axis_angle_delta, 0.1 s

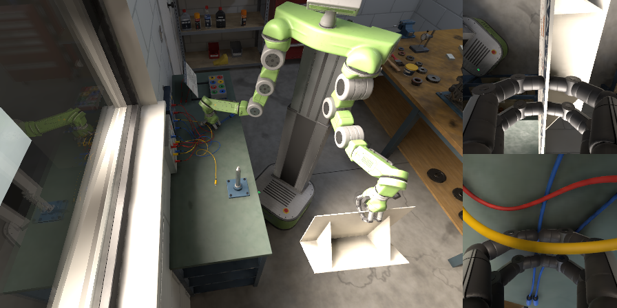R 199 -526 2, -20 -1 -98, 0 -100 1, 0, tips 18 -8 130, 18 6 131, -18 5 132, -18 -6 132. L 365 492 280, 0 1 -100, 70 72 1, 0, tips 18 13 129, 18 -2 128, -18 -2 129, -18 13 129. Base. Camera 1071 376 1250, -48 -41 -78, -64 77 -1

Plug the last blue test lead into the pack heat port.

right position: -0.1 0.1 -0.2; rotation: 0.56 0.83 -0.07 0.4; thumb: 0.0 1.1 -0.6; index: 0.0 -1.7 -1.1; middle: 0.0 -1.8 -1.3; ring: 0.0 1.8 -1.3
left position: 0.0 0.0 0.1; rotation: 0.61 -0.80 0.00 0.2; thumb: 0.0 -1.0 -0.7; index: 0.0 1.6 -1.4; middle: 0.0 1.7 -1.4; ring: 0.0 -1.8 -1.3
